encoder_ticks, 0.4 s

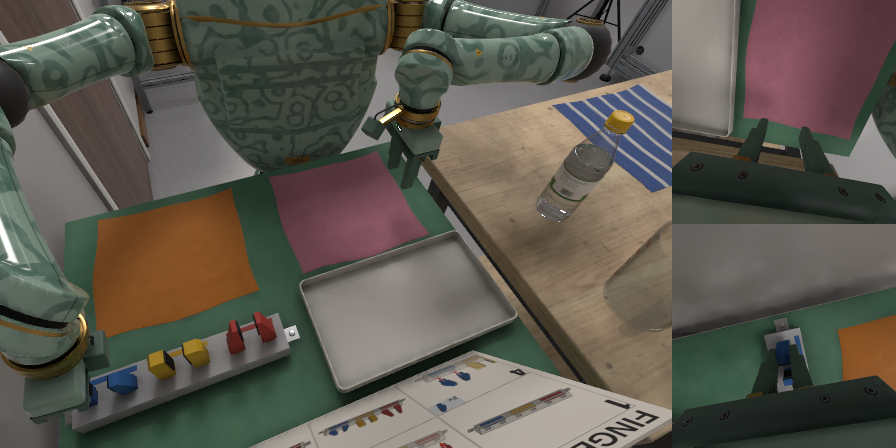R joints 122 33 -122 64 131 -99 137, 649 -351 76, 4 -24 -97, -99 -17 0, 17. L joints 113 46 -85 133 140 -115 43, 382 161 108, 0 -1 -100, -99 -14 0, 44. Torso joints 221. Base. Camera 835 -77 595, -59 16 -80, 21 98 4
3438,2424,663,2771,3534,917,3606,17,3333,2576,1076,3556,3643,745,2537,44,221,0,0,2048

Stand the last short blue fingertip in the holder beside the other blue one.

3421,2426,664,2773,3517,938,3602,0,3333,2576,1076,3555,3643,745,2537,44,221,0,0,2048
